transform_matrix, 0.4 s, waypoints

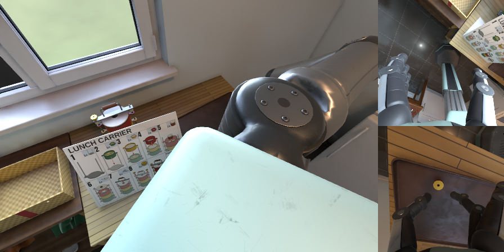R 77 -695 844, 0 -1 -100, 13 99 -1, 38, tips 0 -29 145, 23 103 129, 0 27 147, -23 102 129. L 452 176 1317, 0 0 -100, 0 -100 0, 126, tips 0 76 145, 23 -74 147, 0 -74 147, -23 -74 147. Base. Head -60 54. Camera 88 -66 1598, 29 -51 -81, -87 -50 0
right matrix: -0.991 0.131 -0.002 0.077 0.131 0.991 -0.006 -0.695 0.001 -0.006 -1.000 0.844; gripper: 0.038; thumb: 0.000 -0.029 0.145; index: 0.023 0.103 0.129; middle: 0.000 0.027 0.147; ring: -0.023 0.102 0.129
left matrix: 1.000 0.001 -0.002 0.452 0.001 -1.000 0.001 0.176 -0.002 -0.001 -1.000 1.317; gripper: 0.126; thumb: 0.000 0.076 0.145; index: 0.023 -0.074 0.147; middle: 0.000 -0.074 0.147; ring: -0.023 -0.074 0.147
base: 0.000 0.000 0.000
head: -1.046 0.944

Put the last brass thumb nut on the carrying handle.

right matrix: -0.991 0.132 -0.001 0.066 0.132 0.991 -0.008 -0.696 0.000 -0.008 -1.000 0.834; gripper: 0.039; middle: 0.000 0.027 0.146
left matrix: 1.000 0.001 -0.001 0.452 0.001 -1.000 0.000 0.176 -0.001 0.000 -1.000 1.317
